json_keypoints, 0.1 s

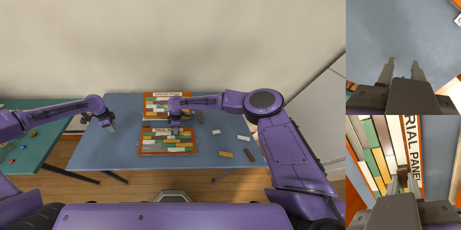R 490 -16 50, -15 0 -99, 99 2 -15, 22. L 499 364 74, 0 0 -100, -92 -38 0, 40. Base. Head 0 52. Camera 126 0 666, 62 0 -78, 0 -100 0
{"right": {"points": [508.0, -15.7, 168.4, 469.0, -16.4, 53.0, 510.5, -15.7, 46.6]}, "left": {"points": [498.7, 363.7, 194.4, 471.0, 352.6, 74.4, 526.5, 375.5, 74.5]}, "base": [0.0, 0.0, 0.000], "head": [0.001, 0.902]}

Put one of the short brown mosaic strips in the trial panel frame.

{"right": {"points": [507.6, -14.0, 159.0, 472.6, -14.7, 43.0, 506.1, -14.1, 37.8]}, "base": [0.1, 0.0, 0.000]}
